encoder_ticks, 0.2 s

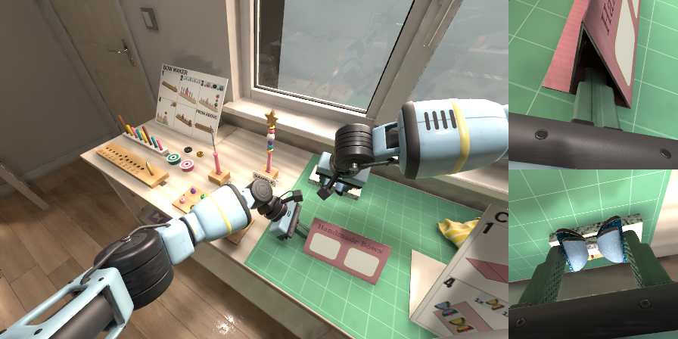R joints 137 44 -125 110 -110 69 -74, 549 -283 897, 36 -23 -91, 57 82 1, 60. L joints 85 -9 -79 45 115 -63 93, 452 -204 778, -41 -73 -55, -87 49 -1, 0. Torso joints 406. Base. Camera 194 -9 1316, 72 -8 -69, -11 -99 0
3603,2545,621,3300,798,2837,1204,60,3014,1948,1148,2556,3355,1328,3110,0,406,0,0,2048

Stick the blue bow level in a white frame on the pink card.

3622,2529,612,3441,700,2924,1367,55,3011,1941,1137,2537,3344,1330,3108,0,405,0,0,2048
